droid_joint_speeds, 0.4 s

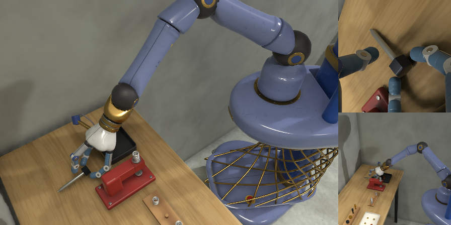R joints 7 55 33 86 123 -8 24, 718 223 31, 56 37 -74, -61 -41 -67, 46, tips 0 -31 147, 27 15 147, -27 16 147. Torso joints 473. Camera 526 709 771, -8 -67 -74, -99 12 0

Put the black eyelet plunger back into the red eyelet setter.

[-0.01, 0.01, -0.01, -0.01, 0.00, 0.00, 0.00, 0.69, 0.000, 0.000, 0.000, -0.012, -0.007, 0.003, 0.011, -0.006, 0.003, 0.000]
